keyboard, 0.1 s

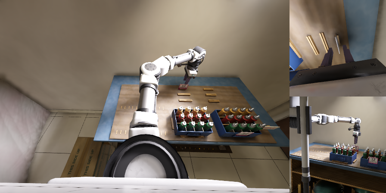R 316 542 568, 0 100 0, 2 0 100, 32. Base. Camera 1450, 0 79 61, 100 0 0

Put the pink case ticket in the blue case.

> f10 x14
